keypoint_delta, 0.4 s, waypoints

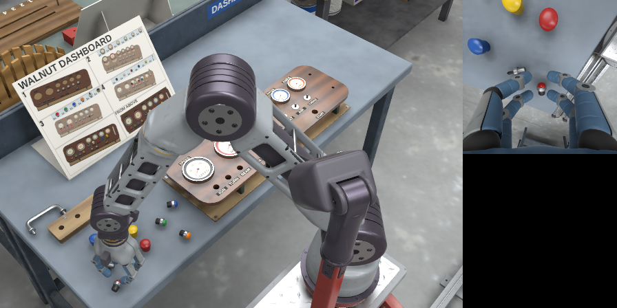R -265 1137 661, -9 100 4, 93 9 -37, 23, tips 19 -20 146, 18 20 146, -18 20 147, -18 -20 147. Base. Camera 1184, 0 74 67, 100 0 0

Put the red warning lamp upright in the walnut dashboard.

R500529499504500499496499502t500500500i500500500m500500500r500500500 B500500500
